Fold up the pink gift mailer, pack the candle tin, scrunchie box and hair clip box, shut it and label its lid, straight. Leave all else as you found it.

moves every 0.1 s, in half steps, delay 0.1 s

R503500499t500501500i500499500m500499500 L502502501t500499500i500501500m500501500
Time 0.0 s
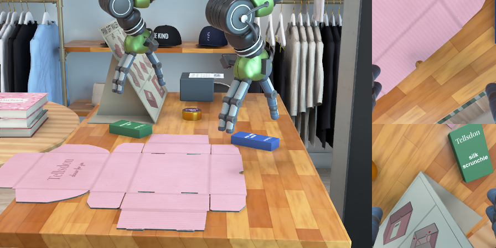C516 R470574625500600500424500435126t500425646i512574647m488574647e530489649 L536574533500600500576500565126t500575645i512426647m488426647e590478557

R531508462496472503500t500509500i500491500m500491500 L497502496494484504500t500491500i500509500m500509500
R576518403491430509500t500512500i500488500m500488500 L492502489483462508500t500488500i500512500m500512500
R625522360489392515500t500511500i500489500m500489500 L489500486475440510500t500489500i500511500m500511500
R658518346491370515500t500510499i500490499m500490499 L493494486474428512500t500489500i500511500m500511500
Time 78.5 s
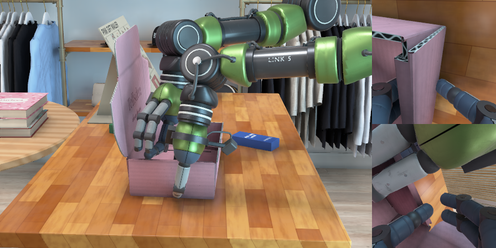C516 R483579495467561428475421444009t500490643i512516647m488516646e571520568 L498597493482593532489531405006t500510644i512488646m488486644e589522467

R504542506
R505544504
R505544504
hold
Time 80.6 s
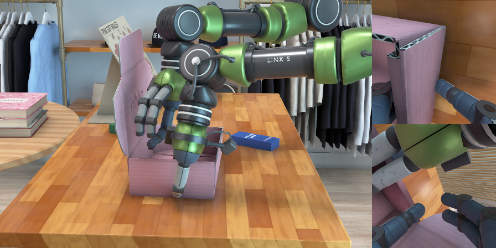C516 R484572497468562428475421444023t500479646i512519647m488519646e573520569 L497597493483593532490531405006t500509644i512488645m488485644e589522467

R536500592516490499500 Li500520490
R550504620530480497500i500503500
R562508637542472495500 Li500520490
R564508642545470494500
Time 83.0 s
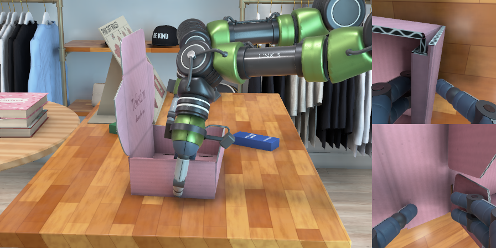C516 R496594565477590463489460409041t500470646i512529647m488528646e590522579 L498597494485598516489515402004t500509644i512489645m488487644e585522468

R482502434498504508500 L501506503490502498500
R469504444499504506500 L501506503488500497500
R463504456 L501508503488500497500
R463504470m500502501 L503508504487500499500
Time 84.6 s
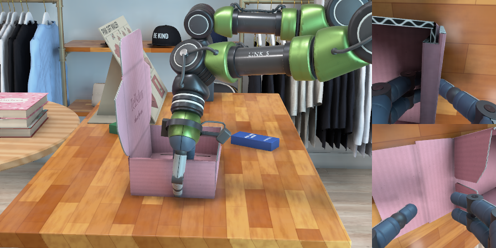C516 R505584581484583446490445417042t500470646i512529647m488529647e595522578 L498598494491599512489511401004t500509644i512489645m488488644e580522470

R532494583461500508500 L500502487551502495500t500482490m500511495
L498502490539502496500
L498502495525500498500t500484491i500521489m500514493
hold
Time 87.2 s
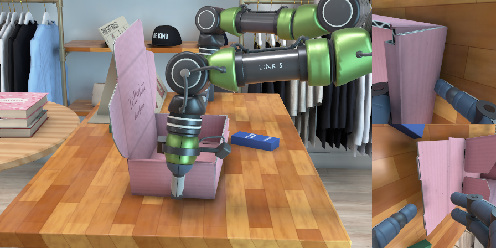C516 R510582593481568430492427432042t500470646i512529647m488529647e592522577 L498597492494587549489549413004t500508643i512488646m488486645e586522468

R531528477
R519538478
R506538474500502500500
R497530468 L501502503496500500500
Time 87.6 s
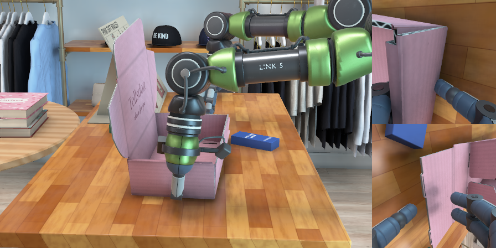C516 R514586590477569431489428432042t500470646i512529647m488529647e598522574 L498597492494587549489549413004t500508643i512488646m488486645e586522468

R494518460 L503502508477500502500
R494510457 L505500513454500503500
R496516467 L505496518438500506500
R500524480 L504496520433500506500
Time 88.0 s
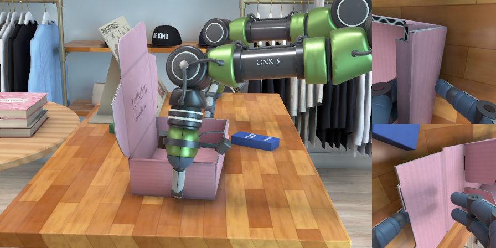C516 R513589584477569431488428432042t500470646i512529647m488529647e599522574 L498598493494594535489534407004t500508644i512489646m488487645e585522468

R502524492 L502498514451500506500
hold
L501500503490500502500
Lt500482492m500511495
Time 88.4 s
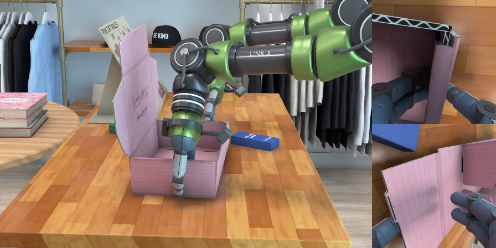C516 R512592582477569431488428432042t500470646i512529647m488529647e599522574 L498597495491599509489508401004t500510645i512490645m488488644e581522470

hold
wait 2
Lt500486493i500515492m500509496
L500500500t500495498i500505498m500503499
Rt500500499 L500498500t500501500i500499500m500499500
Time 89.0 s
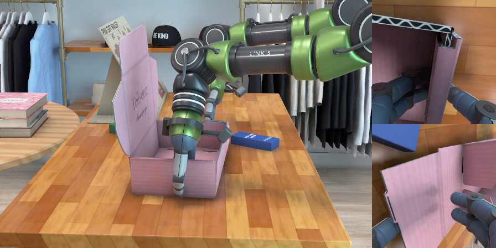C516 R512592582477569431488428432042t500470646i512529647m488529647e599522574 L498597495491599508489507401004t500510645i512490645m488488644e581522470

L501492498503500499500t500502500i500498500m500498500
L501462498506504496500t500503500i500497500m500497500
L500428496511506494500t500504500i500496500m500496500
Rt500500501 L499400497515508492500t500509500i500493501m500493501
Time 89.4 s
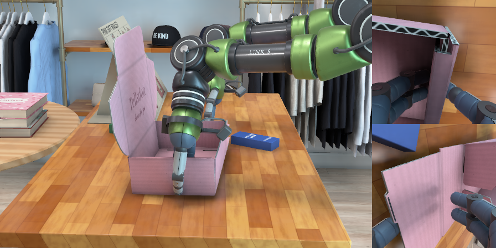C516 R512592582477569431488428432042t500470645i512529647m488529647e599522574 L498595495491599510488509401009t500513645i512487645m488486644e581522470

L499396497517510492500m500494502
L501424498t500505500m500497502
L501460498506504496500
hold
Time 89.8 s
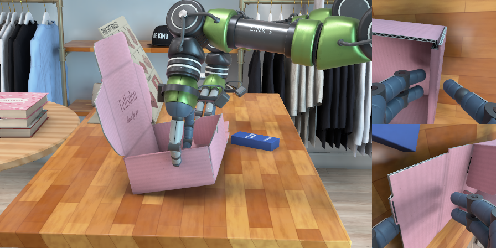C516 R512592582477569431488428432042t500470646i512529647m488529647e599522574 L498579494496598518484517403023t500521645i512481646m488480646e583522469

hold
hold
L509494546524500491500t500496500i500503500m500504500
L519492591544500485500i500504500m500505500
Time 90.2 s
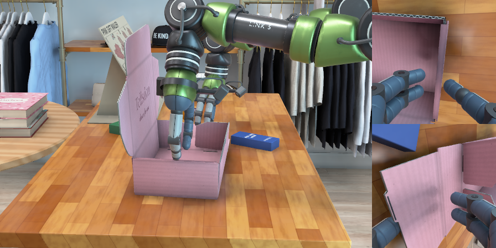C516 R512592582477569431488428432042t500470646i512529647m488529647e599522574 L498577495497598519484519403023t500521645i512481646m488480647e582522469

L522510614552500483500t500496500m500505500
Rt500500499 L521542607545502484500t500496500i500504500m500505500
L515586586529502489500t500496500i500504500m500505500
L512616565t500496500i500504500m500505500
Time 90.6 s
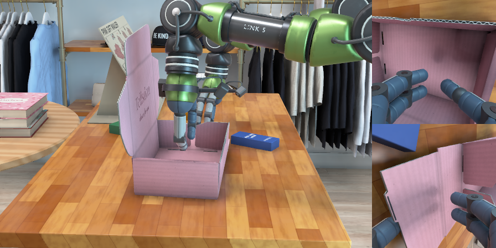C516 R512592582477569431488428432042t500470646i512529647m488529647e599522574 L501578511505590542486543411015t500516645i512484646m488485647e580522470

L508610539t500496500i500504500m500505500
L507586519t500496500i500504500m500505500
R503498504500498500500t500500501 L505558504t500496500i500504500m500505500
R504490506500496500500 L502542501t500495500i500504500m500505500
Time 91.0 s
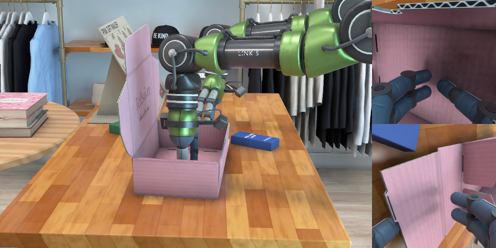C516 R512592582477569431488428432042t500470645i512529647m488529647e599522574 L502595519508587548487549414005t500512645i512489646m488491647e577522472

R504474502 L503530499t500497501i500504500
R501458494t500501500 Lt500501503i500504501
R497444479501500498500 Lt500506503i500501500
R495436464503500499500 Lt500498499i500508497m500511496
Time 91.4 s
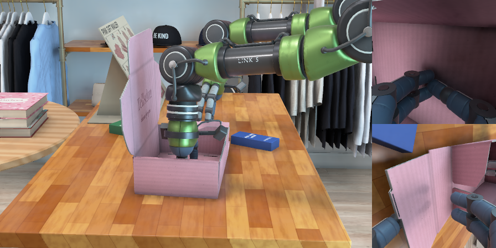C516 R513589582478569431490428432043t500469646i512529647m488529647e600521574 L502599519507587549486549414000t500500642i512492647m488492647e576522472

R491432449505500498500t500502499 Lt500490494i500515492m500518492
R490432436507498499500 Lt500484490i500520490m500522489
R489440424507500499500t500503499
R487450419507500499500 Li500517491
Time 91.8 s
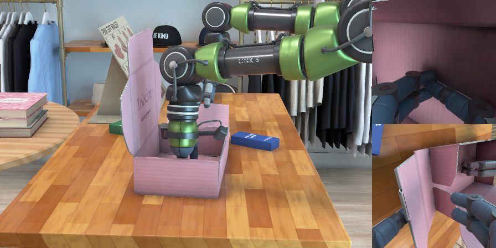C516 R512577575479571433489430429043t500469645i512529647m488529647e603521574 L502599520507587549486550414000t500498641i512494646m488494646e576522472

R485460414510500498500t500502500 Lt500488493
R484468411510500498500
R484478406
R484486406
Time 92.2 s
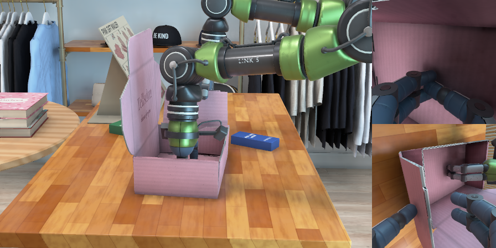C516 R510570562480575437488434425041t500470645i512529647m488529647e605521578 L502599520507587549486550414000t500496640i512495645m488494646e576522472

R487496419 Lt500491494i500515493m500518492
R490506436 Lt500496498i500510496m500514495
R493514455497498501500 Lt500502501i500505499m500508498
R496514471495498502500t500503500 Lt500508503i500500501m500503500
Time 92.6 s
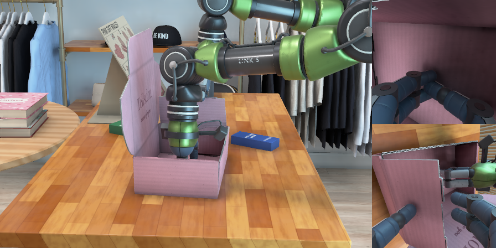C516 R508568548480576439488436424044t500468646i512529647m488529647e602521580 L502599520507587549486550414000t500497641i512494646m488494646e576522472

R502498519493500501500
R512480574493500501500t500503500
R519476624488500501500 Li500501499
R524484652486500502500 Lt500496498i500508496m500511495
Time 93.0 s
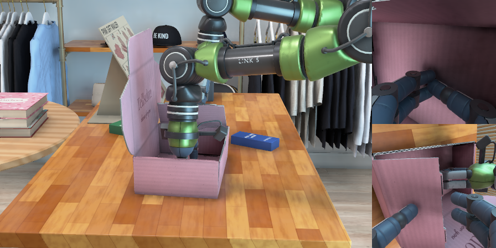C516 R508568549480574436489434426040t500471645i512529647m488529647e603521580 L502599520507587549486550414000t500501642i512493647m488493647e576522472

R527506669479500503500 Lt500488494i500515493m500518492
R529526675476500504500t500499500 Lt500484491i500518491m500521490
R526552658476500504500 Lm500521490
R522574627480500504500
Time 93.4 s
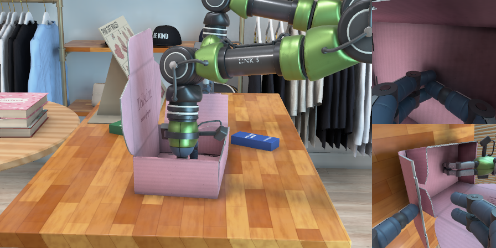C516 R512567576479566428490426434040t500472645i512529647m488529647e602521574 L502599520507587549486550414000t500497640i512494646m488494646e576522472

R514588579485500504500t500499500
R508592535488500501500
R501584494491500500500
R497568472 Lt500491495i500515493m500518492
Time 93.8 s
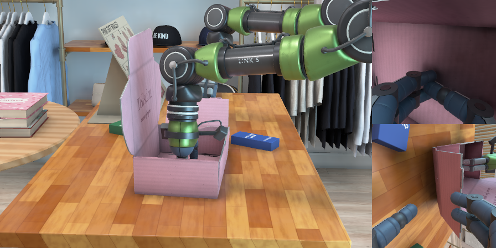C516 R514579592478557421491418443041t500470645i512529647m488529647e594522575 L502599520507587549486550414000t500496640i512495646m488494646e576522472

R497544472497502501500 Lt500497498i500510496m500513495
R498522481 Lt500503501i500505498m500508497
Lt500508504i500500501m500503500
Lt500507503
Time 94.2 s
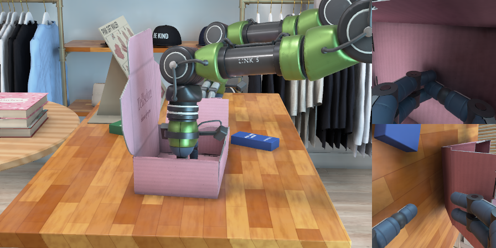C516 R514588588477555420491417445042t500470645i512529647m488529647e593522576 L502599520507587549486550414000t500498641i512494646m488494646e576522472

hold
Li500501500
R497494483500498500500 Lt500495497i500508496m500512495
R493482453 Lt500487493i500515493m500518492
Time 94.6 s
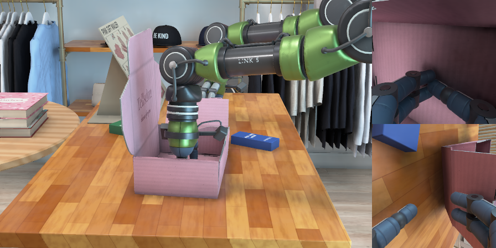C516 R514588588477555420491417445042t500470645i512529647m488529647e594522576 L502599520507587549486550414000t500501642i512493647m488493647e576522472

R489468424 Lt500484491i500518491m500521490
R488458413 Lt500487492
R487458410 Lt500488493
R488464408
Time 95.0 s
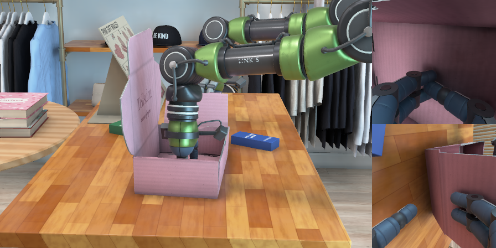C516 R512582576478555420492417445042t500470645i512529647m488529647e598522574 L502599520507587549486550414000t500496640i512495646m488494646e576522472

R488478408
R486490412
R489502424504500500500 Lt500491495i500515493m500518492
R490512442513500500500 Lt500497498i500510496m500513495
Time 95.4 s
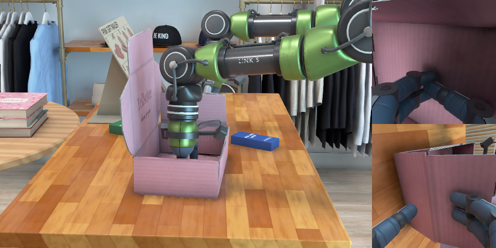C516 R510579562478556420492417445041t500470645i512528646m488529647e603521575 L502599520507587549486550414000t500496640i512495646m488494646e576522472

R494518457530500497500i500502500 Lt500503501i500505498m500508497
R496518467553500491500 Lt500508503i500500501m500503499
R496518471567500489500i500504501 Lt500507503
R496520476570500491500 Lm500504499
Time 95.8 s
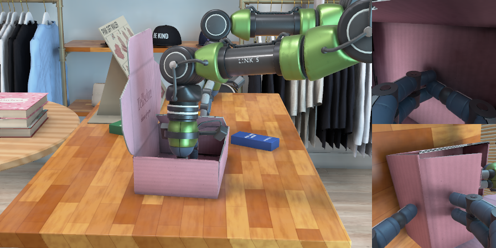C516 R509581555480571432489430430041t500470645i512528646m488529647e604521578 L502599520507587549486550414000t500500641i512494646m488494646e576522472

R495522482565500493500 Lm500504499
R496524485561500493500i500502501 Lt500496498i500507497m500511496
R497526488554500492500 Lt500488493i500514493m500518492
R496528489550500492500i500500501 Lt500484491i500518491m500521490
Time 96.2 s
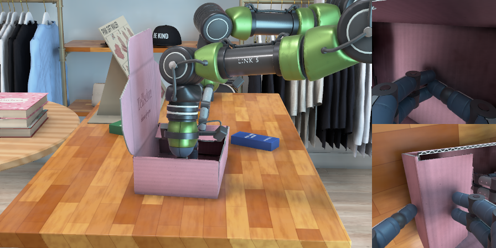C516 R509585552484592463487461409043t500470645i512531647m488529647e599522581 L502599520507587549486550414000t500500641i512493646m488493647e576522472

R498530490547500493500 Li500517491
R498532490547500493500i500498500m500500499
R499528493538500494500
R500518496524500496500i500497500
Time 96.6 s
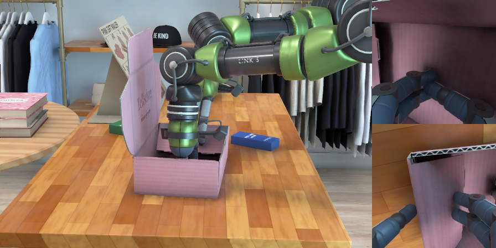C516 R508589552487599490486488402043t500470645i512531647m488529647e590522579 L502599520507587549486550414000t500496640i512495645m488494646e576522472

R500510500i500497500
Ri500497500 Lt500491495i500515493m500519492
Lt500497499i500509496m500513495
R500506500501500498500i500497500 Lt500503501i500504498m500508497
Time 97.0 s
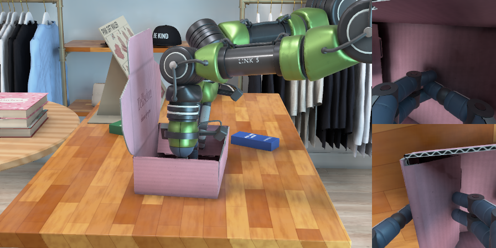C516 R508590551488599497486495401042t500470645i512530647m488529646e586522577 L502599520507587549486550414000t500496640i512495645m488494646e576522472

Lt500508504i500500501m500504500
R500504500
R501506503497500501500t500504500m500497500 Lt500506503
R500514504486500502500t500505500i500499500m500496501 Li500501500m500505499
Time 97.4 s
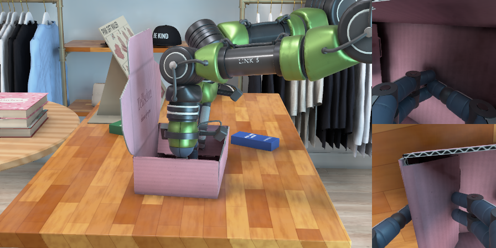C516 R508591551489599497486495401042t500470645i512529647m488529646e586522577 L502599519507587549486550414000t500501642i512493647m488493647e576522472

R500522509474500503500 Lt500497498i500507496m500512495
R500524509481500502500t500504499i500495499m500498500 Lt500488493i500514493m500518491
R499522506497500501500t500504499i500494499m500497499 Lt500485490i500518491m500522489
R499520502514498498500t500505499i500493499m500495499 Lm500521490
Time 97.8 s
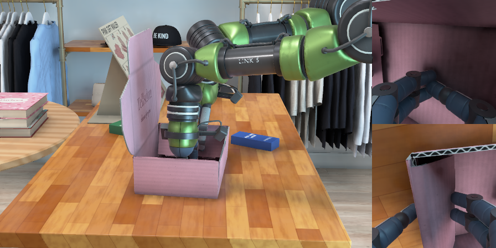C516 R508593552488598487486485402035t500475645i512528647m488527647e589522579 L502599520507587549486550414000t500498640i512494646m488494646e576522472

R498520499523500498500t500504499 Lt500488493
R500518500521500497500t500505499i500494499m500495499
R500514500516500499500t500506499i500494499m500495499
Rt500506499i500494499m500495499
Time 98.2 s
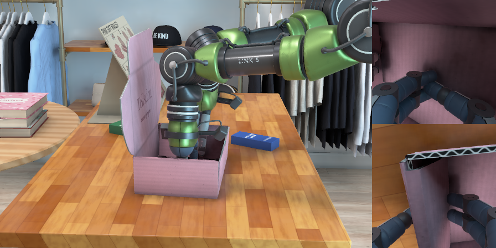C516 R508596553489599498486496401027t500479644i512523646m488523646e586522577 L502599520507587549486550414000t500496640i512495645m488494646e576522472

R500506500504500500500 Lt500491495i500514493m500518492
Rt500503500i500496500m500498500 Lt500497498i500509496m500513495
Rt500501500i500497500m500499500 Lt500503501i500504498m500508497
Rt500501500i500498500 Lt500508504i500499501m500504500
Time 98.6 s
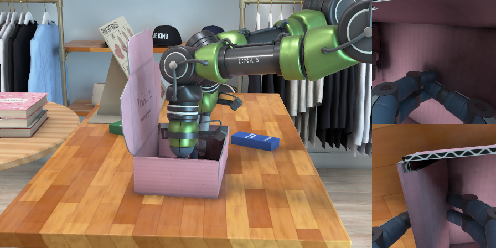C516 R508596553489599501486499401025t500480645i512523646m488522646e585522576 L502599520507587549486550414000t500497640i512495645m488494646e576522472

Rt500499500i500499500m500500501
R500504500t500505498i500495499m500496499 Lt500506503m500504499
R499500502t500512495i500489497m500491497
R500498504498500499500t500513495m500490497 Lt500497498i500507497m500512496
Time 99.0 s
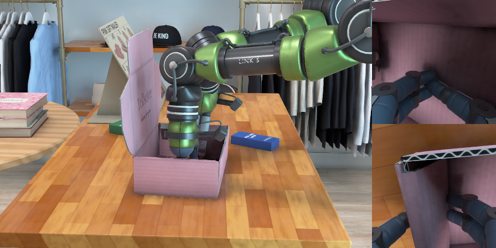C516 R508596553489599501486499401026t500479645i512523646m488522646e585522576 L502599519507587549486550414000t500501642i512493646m488493647e576522472

R500498504496500500500t500514495i500488497m500490497 Lt500489493i500514493m500518492
R500498504i500488496m500490497 Lt500485490i500517491m500522489
R500498504495500502500t500514495i500487496m500489497 Lt500486492
R502498505495500502500i500485495m500487496 Li500516492m500521490
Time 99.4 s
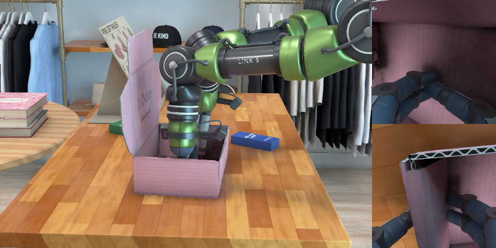C516 R508596553489599499486497401022t500482644i512522646m488521646e586522577 L502599520507587549486550414000t500497639i512495645m488494646e576522472

R502498505493500501500t500515494i500484495m500486496 Lt500489494i500516492
R501498507490500502500
R501496507486500502500t500515494i500482494m500484495
R501496507483500503500t500516494i500482494m500484495 Lt500491495i500514493m500519491
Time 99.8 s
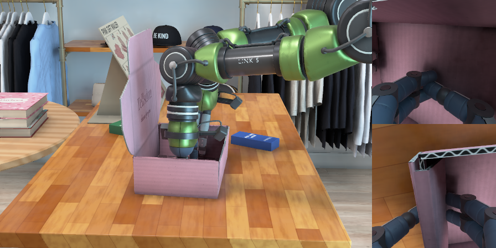C516 R508596554488599494486492401018t500485643i512520646m488520646e587522578 L502599520507587549486550414000t500496640i512495645m488494646e576522472

R501496507481500502500t500516493i500482494m500484494 Lt500497498i500509496m500514494
R502496505479500503500t500517493i500483494m500484494 Lt500503502i500504499m500509498
R500494504473500505500t500517492i500483494m500484494 Lt500509504i500499501m500504500
R502494505469500505500t500517492
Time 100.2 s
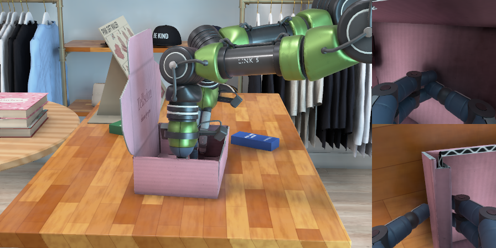C516 R509596555487598483486481403007t500488643i512512645m488513644e591522579 L502599520507587549486550414000t500498641i512495645m488494647e576522472

R501494507466500506500t500518492
R501496507471500506500 Lm500505499
R501498507479500503500i500487495m500487495 Lt500501500i500503499m500508497
Ri500486494m500485494 Lt500492496i500510496m500515494
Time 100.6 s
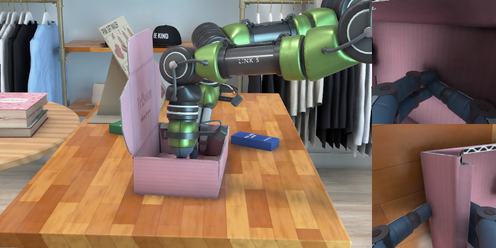C516 R509596556485593466487464408004t500490643i512511645m488512645e596522581 L502599520507587549486550414000t500501642i512494646m488493647e576522472

Lt500484491i500516492m500521490
Rt500517492i500484492m500483492 Lt500485491
Li500516492m500521490
Lt500489493i500516492
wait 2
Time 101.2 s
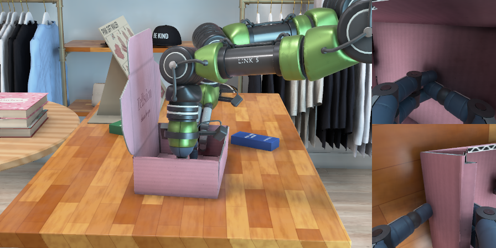C516 R509596556484591463487461409004t500491643i512512646m488512646e597522581 L502599520507587549486550414000t500496640i512495645m488494646e576522472

R500500500509500500500
R501504498519500498500 Lt500493497i500512495m500516493
R502508496526500497500 Lt500499500i500507497m500511496
R500514496526500497500 Lt500505503i500501500m500506498
R500518496526500497500 Lt500508503i500499500m500504499
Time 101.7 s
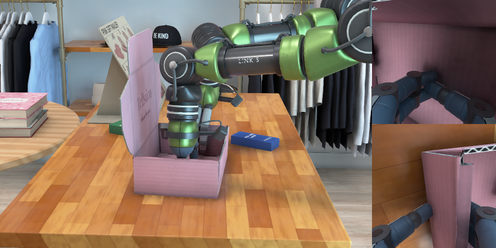C516 R509596556485594470487468406004t500491643i512512646m488512646e595522580 L502599520507587549486550414000t500497640i512495645m488494647e576522472

R500522496524500496500 Li500499501
R502524496520500496500
R501526498513500495500t500517491m500485493
R501526498508500497500 Lt500496499i500506498m500511496
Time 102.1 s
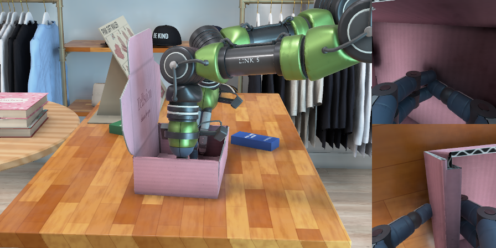C516 R509597556486598483487482403003t500492642i512511645m488512645e591522579 L502599520507587549486550414000t500501642i512494646m488493647e576522472

Lt500488493i500513494m500518492
Lt500484491i500516492m500521490
Li500516492
Lt500488493
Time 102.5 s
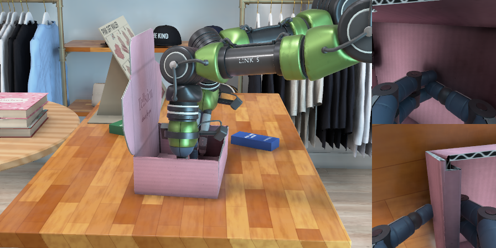C516 R509597556487598487486485402003t500493641i512512645m488513645e590522579 L502599520507587549486550414000t500497640i512495645m488494646e576522472

hold
R501520498t500508497i500491497m500492497 L504510495t500493496i500511495m500515493
R501516498t500500501i500499500m500499500 L504496495t500513503i500493500m500496499
R501510498t500498500i500501500m500501500 L504464495t500536506i500477502m500475501
R502502496t500497500i500502500m500502500 L502414496t500541505i500470502m500468501
R502468501498500499500t500497499i500504500m500504500 L501372498t500533503m500473501
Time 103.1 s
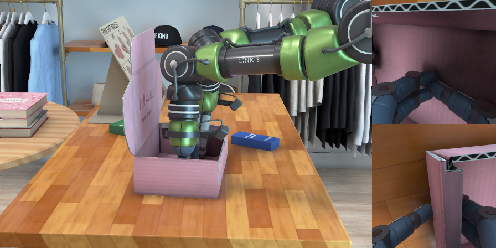C516 R508598556487598487486485402006t500491642i512513645m488514645e590522579 L502598519507587548487549414000t500507642i512491645m488491646e576522472

R505420509493500497500t500491501i500509500m500509500 L504354500t500518500i500481500m500482499
R506380520488500497500t500478503i500517501m500517501 L506376501m500491499
R508364530488500497500t500473504i500522501m500522501 L504422500
R508386530491498496500t500478503i500518501
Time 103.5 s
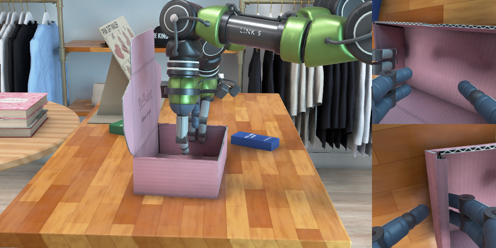C516 R508587557488598484486482403023t500482643i512522646m488522646e592522580 L502576519507587548487549414060t500540645i512463647m488462647e579522471

R505430522
Rt500495500m500505500 Li500499500
R503494504500500500500t500498500
hold
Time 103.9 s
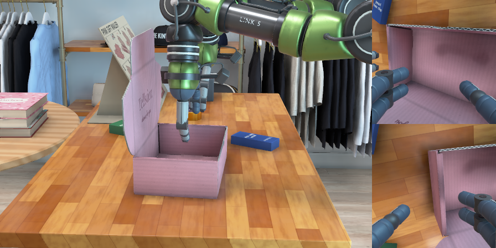C516 R509572561490597479487478403061t500460646i512539647m488539646e594522580 L502571519507587548487549414064t500541645i512461647m488460646e578522471

Rt500499500i500501500
L503500499
R503492499e498490499 L502492501e499490502
R501476498e496474498 L502476501e497472501
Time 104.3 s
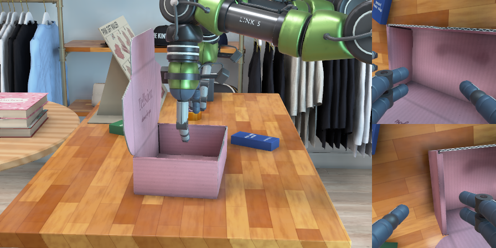C516 R509572561490597479487478403063t500459645i512540647m488540646e595522580 L502571519507587548487549414064t500541645i512460647m488460646e578522471

R501456498e496458498 L502458501e497456501
R500444500e496448498 L503444499e497448501
R502440501e496446498 L503440499e497446501
R502444501e498446499 L503444499e497446501
